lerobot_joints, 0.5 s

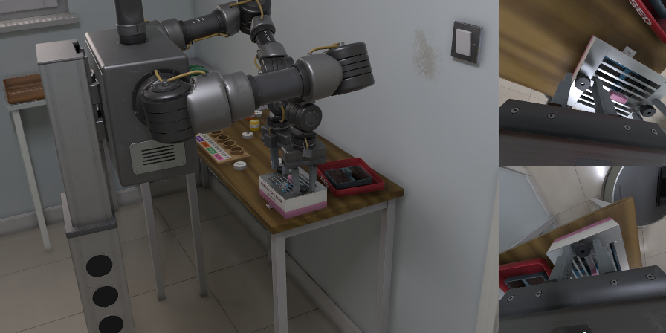R joints 97 5 -114 106 -66 0 105, 444 -49 856, 0 0 -100, -100 9 0, 35. L joints 101 8 -122 113 -58 -1 30, 432 90 856, 0 0 -100, 32 -95 0, 35. Torso joints 720. Base. Camera -133 -1324 1592, 29 86 -43, 94 -34 -5
{"right_j1.pos": 96.5, "right_j2.pos": 4.8, "right_j3.pos": -113.8, "right_j4.pos": 105.8, "right_j5.pos": -65.8, "right_j6.pos": 0.2, "right_j7.pos": 104.6, "right_grip.pos": 32, "left_j1.pos": 101.5, "left_j2.pos": 8.4, "left_j3.pos": -121.7, "left_j4.pos": 113.3, "left_j5.pos": -58.0, "left_j6.pos": -0.5, "left_j7.pos": 29.9, "left_grip.pos": 32, "t1.pos": 720.4, "forward.pos": 0.0, "left.pos": 0.0, "turn_left.pos": 0.0}

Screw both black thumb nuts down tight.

{"right_j1.pos": 100.3, "right_j2.pos": 2.6, "right_j3.pos": -120.1, "right_j4.pos": 106.2, "right_j5.pos": -59.0, "right_j6.pos": 2.2, "right_j7.pos": 42.3, "right_grip.pos": 32, "left_j1.pos": 97.8, "left_j2.pos": 10.4, "left_j3.pos": -116.5, "left_j4.pos": 113.0, "left_j5.pos": -63.7, "left_j6.pos": -2.5, "left_j7.pos": 93.1, "left_grip.pos": 32, "t1.pos": 722.6, "forward.pos": 0.1, "left.pos": 0.0, "turn_left.pos": 0.0}
